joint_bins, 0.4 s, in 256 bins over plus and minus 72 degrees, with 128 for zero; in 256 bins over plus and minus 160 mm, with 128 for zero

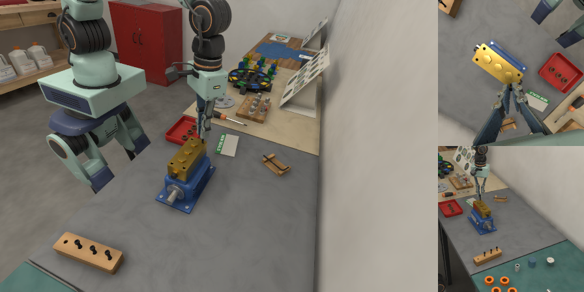R joints 12 20 4 113 -2 48 -60, 460 -61 180, 0 0 -100, -80 60 0, 8. Torso joints 389. Base. Camera 651 -516 541, -22 73 -64, 92 37 10

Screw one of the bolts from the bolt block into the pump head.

128 130 128 129 128 126 128 11 128 128 128 128
